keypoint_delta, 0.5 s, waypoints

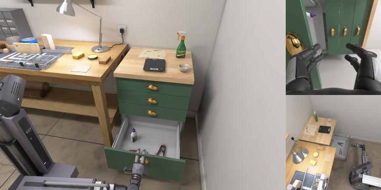R -9 957 653, 19 2 98, 0 -100 2, 65, tips 19 -41 146, 18 41 146, -18 40 146, -18 -41 146. Camera 1273, 0 58 81, 100 0 0

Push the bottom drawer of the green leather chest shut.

R500631500500500501500491499t500500500i500500500m500500500r500500500
